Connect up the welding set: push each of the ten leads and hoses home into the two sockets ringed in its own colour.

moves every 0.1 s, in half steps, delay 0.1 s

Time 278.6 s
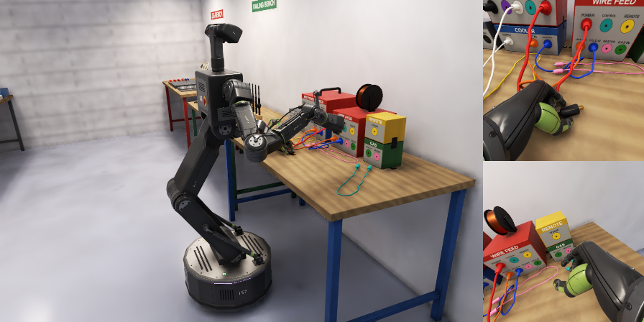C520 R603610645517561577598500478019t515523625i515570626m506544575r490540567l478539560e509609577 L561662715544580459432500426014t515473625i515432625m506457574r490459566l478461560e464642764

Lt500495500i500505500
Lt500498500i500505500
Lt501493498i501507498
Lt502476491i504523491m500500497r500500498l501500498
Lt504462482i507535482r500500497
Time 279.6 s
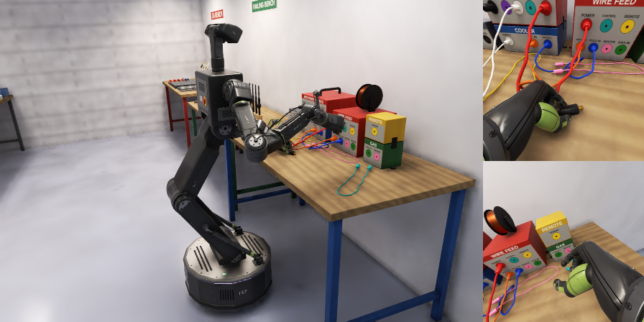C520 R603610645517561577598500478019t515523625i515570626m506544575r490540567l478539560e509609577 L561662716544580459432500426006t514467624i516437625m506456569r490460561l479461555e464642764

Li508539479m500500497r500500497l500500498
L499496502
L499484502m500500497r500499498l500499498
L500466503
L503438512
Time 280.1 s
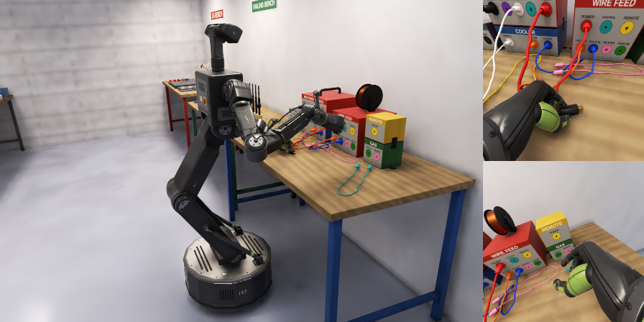C520 R603610645517562577598500478019t515523625i515570626m506544575r490540567l478539560e509609577 L561660716544580459432500426006t514467624i515437625m507456565r491459558l479460552e464642764

L507414525500498500500m500499498r499499499l500499499e534494508
L512400544500496500500e547488517
L516398562500494500500e552484524
L520402574500494500500r500499499l500499499e554478525
L520406577500492500500e557474527
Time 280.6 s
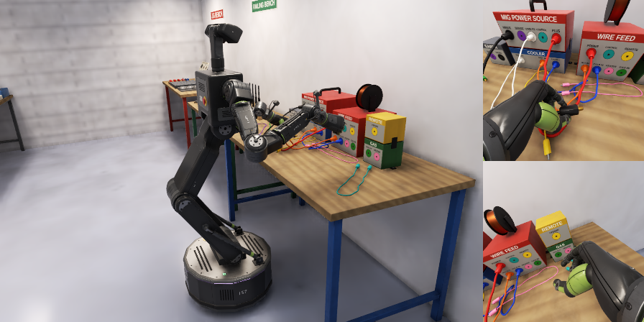C520 R604610645517561577598500478019t515523625i515570626m506544575r490540567l478539560e509609577 L564636727545580461435500424006t513467624i516437625m507455563r490458557l478459551e474639767

L521408580502492501500
L517414585502490501500
L513426594500488500500
L510436604500486500500
L505450611502482501500e512468548
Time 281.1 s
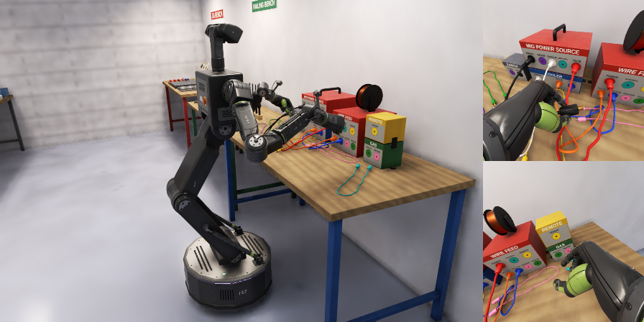C520 R604610645517561577598500478019t515523625i515570626m506544575r490540567l478539560e509609577 L569614750548581465442500419006t513467624i516437625m507455563r490457556l478458551e487632776

L502464616502480501500e498470550
L498478618502480501500
L494488620502480501500
L489498619502478501500
L488504618502474501500
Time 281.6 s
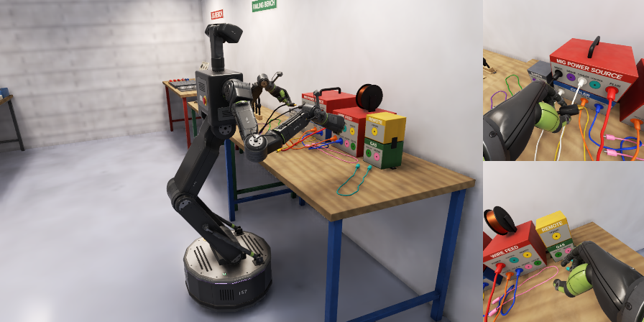C520 R604610645517562577598500478019t515523625i515570626m506544575r490540567l478539560e509609577 L570608782552582475457500410006t513467624i516437625m507455563r490457556l478458551e485625788

L487514615500472503500e470490530
L484524613500470503500
L478540603503466502500
L475552594503462502500
L472568581502462504500
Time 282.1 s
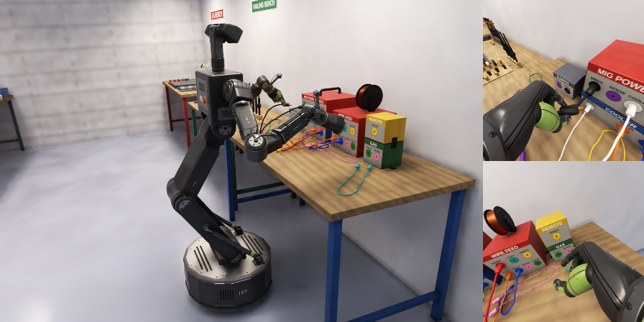C520 R604610645517562577598500478019t515523625i515570626m506544575r490540567l478539560e509609577 L566615812555583491484500401006t513467624i516437625m507455563r490457556l478458551e477624794

L469578572502460504500
L468584563500458503500e476520482
L472586559500460503500e484516481
L480588557500462503500e500514480
L494584555500466503500e516510482
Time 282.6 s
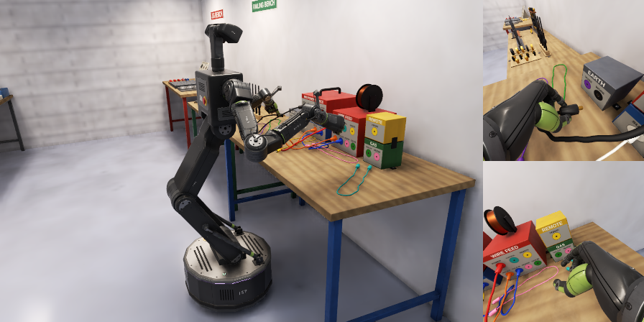C520 R604610645517562577598500478019t515523625i515570626m506544575r490540567l478539560e509609577 L559638832552585511521500402006t514467624i515437625m507455563r490457556l478458551e470628791

L521564543500478503500
L543538529
L543516516
L528502509
L512496504
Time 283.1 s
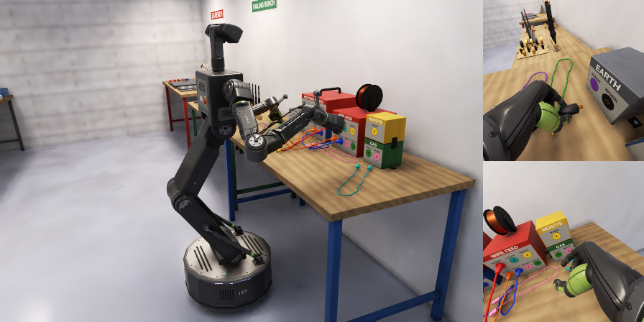C520 R604610645517562577598500478019t515523625i515570626m506544575r490540567l478539560e509609577 L566651841548586518534500406006t516467624i515437625m507455563r490457556l478458551e479628787

hold
Lt503459479
hold
hold
hold
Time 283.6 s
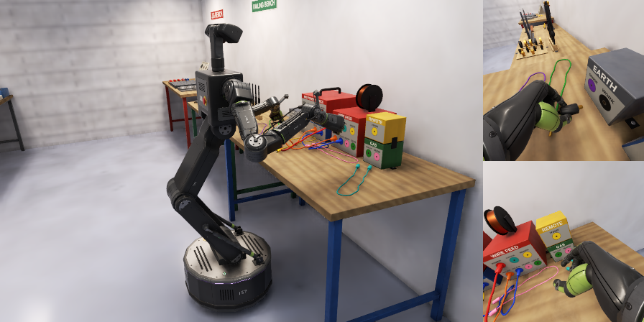C520 R604610645517562577598500478019t515523625i515570626m506544575r490540567l478539560e509609577 L567651841548586518534500406006t515467624i515437625m507455563r490457556l478458551e480628787

L498496499
hold
L498498499
hold
hold
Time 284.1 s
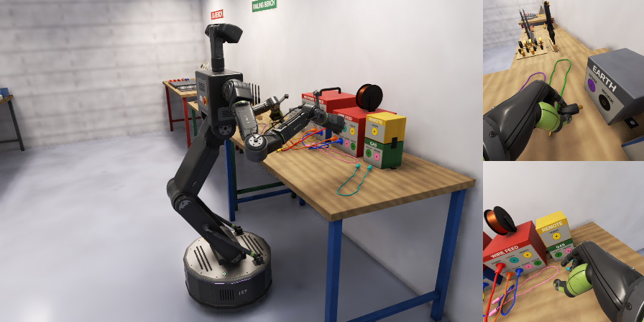C520 R604610645517562577598500478019t515523625i515570626m506544575r490540567l478539560e509609577 L567651841548586518534500406006t515467624i515437625m507455563r490457556l478458551e480628787

hold
hold
Lt503460479i508540478
hold
hold
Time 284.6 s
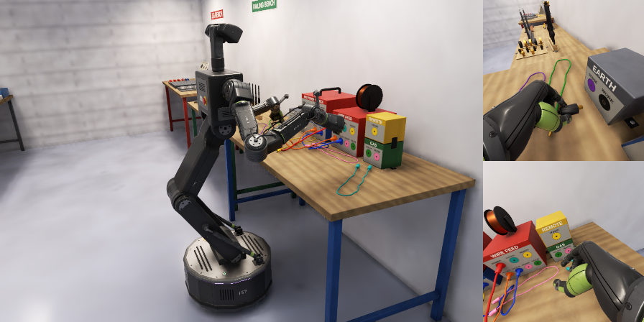C520 R604610645517562577598500478019t515523625i515570626m506544575r490540567l478539560e509609577 L567651841548586518534500406006t515467624i515437625m507455563r490457556l478458551e480628787

L500498500501500498500
L504498501501500496500
L513500502502500494500
L522500504503500492500
L529500504504500491500
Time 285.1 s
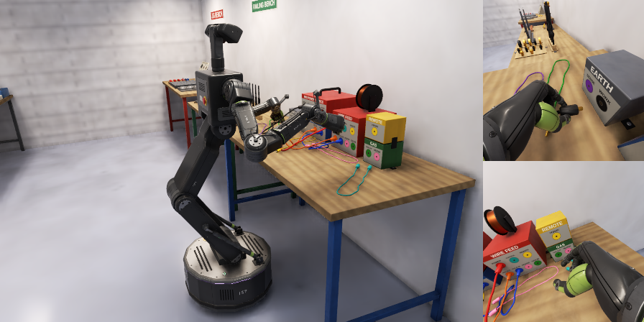C520 R604610645517562577598500478019t515523625i515570626m506544575r490540567l478539560e509609577 L569651842551584519534500406006t512467624i516437625m507455563r490457556l478458551e481628787

L534500505503500490500
L530500503503500490500
L525498503503500492500
L516500505504500495500
L509498504
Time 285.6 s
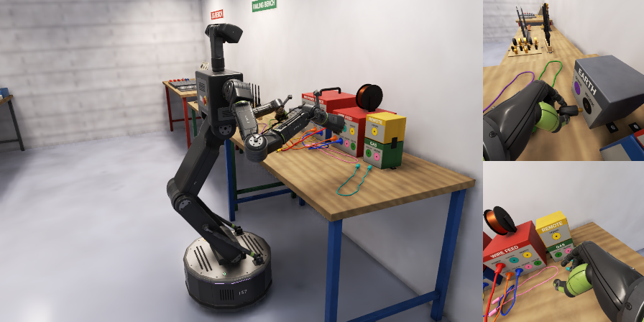C520 R604610645517562577598500478019t515523625i515570626m506544575r490540567l478539560e509609577 L578651843557579521535500406006t510466624i516437625m507455563r490457556l478458551e487627785

L503498502
hold
Lt510460479
hold
hold
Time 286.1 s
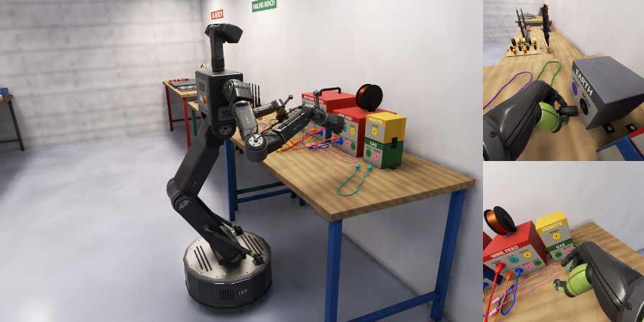C520 R604610645517562577598500478019t515523625i515570626m506544575r490540567l478539560e509609577 L579651843558579522535501406005t510466624i516437625m507455563r490457556l478458551e488626785

hold
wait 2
L497498500501492496500
L499500502502484494500
L500502503503480492500
L502500501503482492500
